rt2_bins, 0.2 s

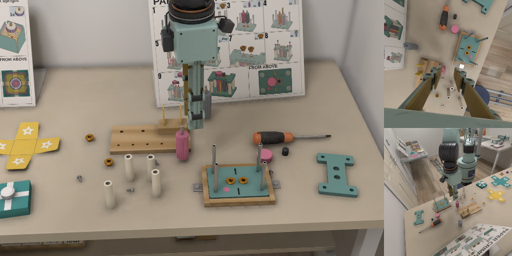R 601 -553 160, -1 -1 -100, -99 -13 1, 42. Base. Camera -322 -510 869, 77 -3 -63, -5 -100 0

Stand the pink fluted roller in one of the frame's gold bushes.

0 137 141 125 128 128 128 194 128 128 128
